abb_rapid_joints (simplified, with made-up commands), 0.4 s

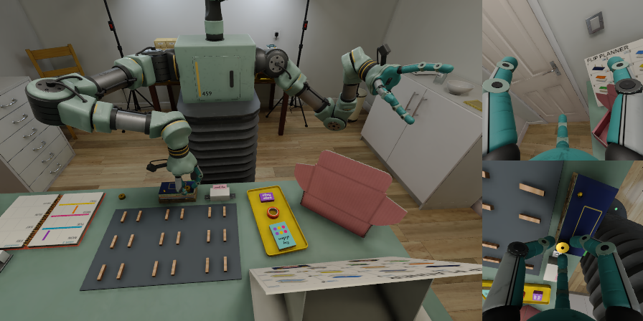R joints 95 34 -112 129 106 -86 -43, 365 -133 63, 0 0 -100, -96 29 0, 29, tips 0 -22 147, 19 11 146, -20 11 146. L joints 12 48 43 141 76 -97 144, 438 488 394, 98 17 -7, 17 -98 7, 142, tips 0 82 147, 71 -41 147, -71 -41 147. Torso joints 351. Base. Camera 914 -15 627, -76 10 -64, 12 99 1
T_ROB_R: MoveAbsJ [95.2,34.3,-112.1,129.2,105.8,-86.0,-42.7], v10, fine, tool0;
T_ROB_R: g_MoveTo 28.7;
T_ROB_R: Set_thumb [0.0,-22.3,147.1];
T_ROB_R: Set_index [19.1,10.7,146.4];
T_ROB_R: Set_middle [-20.0,11.3,146.4];
T_ROB_L: MoveAbsJ [12.3,48.5,43.2,140.7,76.2,-97.2,143.6], v10, fine, tool0;
T_ROB_L: g_MoveTo 142.1;
T_ROB_L: Set_thumb [0.0,82.0,146.6];
T_ROB_L: Set_index [71.1,-41.1,146.5];
T_ROB_L: Set_middle [-71.1,-41.0,146.5];
Set_torso [351.4];
Set_base [0.0,0.0,0.0];

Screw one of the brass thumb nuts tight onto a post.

T_ROB_R: MoveAbsJ [90.4,35.6,-106.2,129.2,107.6,-92.7,-99.5], v60, fine, tool0;
T_ROB_R: g_MoveTo 28.9;
T_ROB_R: Set_thumb [0.0,-22.4,147.1];
T_ROB_R: Set_index [18.8,10.7,146.3];
T_ROB_R: Set_middle [-19.6,11.2,146.9];
T_ROB_L: MoveAbsJ [12.3,48.4,43.2,140.7,76.1,-97.2,143.5], v10, fine, tool0;
Set_base [0.0,0.1,0.0];
